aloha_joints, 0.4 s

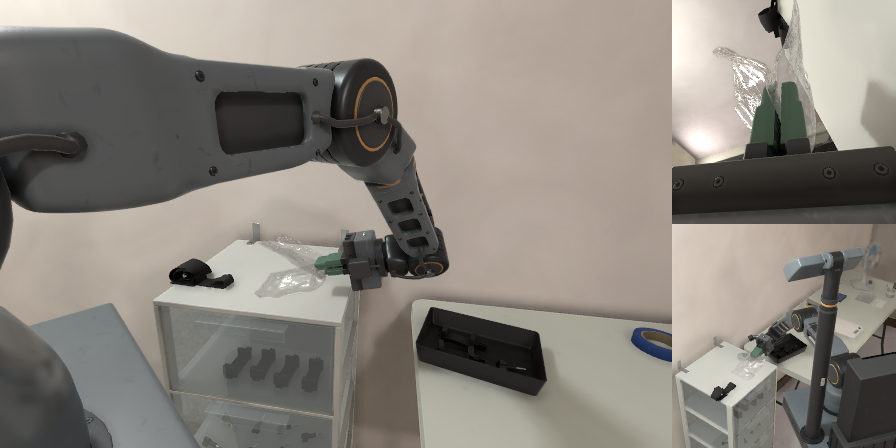R joints -7 77 60 59 99 -53, 516 221 174, -58 78 -23, 14 -18 -97, 2. Torso joints 482. Camera 124 -217 429, 67 69 -28, 72 -69 2
[-0.130, 1.338, 1.046, 1.035, 1.731, -0.919, 0.02, 0.482]

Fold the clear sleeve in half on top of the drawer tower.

[-0.143, 1.293, 1.097, 0.892, 1.518, -0.926, 0.05, 0.482]
